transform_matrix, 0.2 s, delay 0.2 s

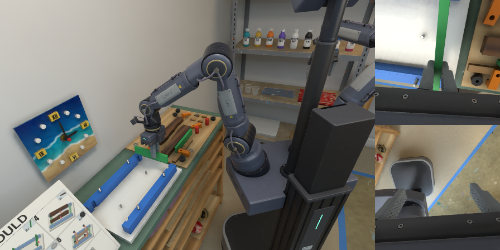R 312 -317 1136, 0 0 -100, 0 -100 0, 110. L 141 548 971, -11 8 -99, 77 -63 -13, 11. Base. Camera -591 507 1591, 82 -12 -56, -20 -98 -7
right matrix: 1.000 0.000 -0.001 0.312 0.000 -1.000 0.001 -0.317 -0.001 -0.001 -1.000 1.136; gripper: 0.110
left matrix: 0.634 0.766 -0.107 0.141 0.774 -0.628 0.081 0.548 -0.005 -0.134 -0.991 0.971; gripper: 0.011
base: 0.000 0.000 0.000

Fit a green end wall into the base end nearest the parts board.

right matrix: 1.000 0.000 -0.001 0.312 0.000 -1.000 0.000 -0.317 -0.001 0.000 -1.000 1.136
left matrix: 0.628 0.771 -0.108 0.141 0.779 -0.621 0.089 0.549 0.002 -0.140 -0.990 0.954; gripper: 0.000
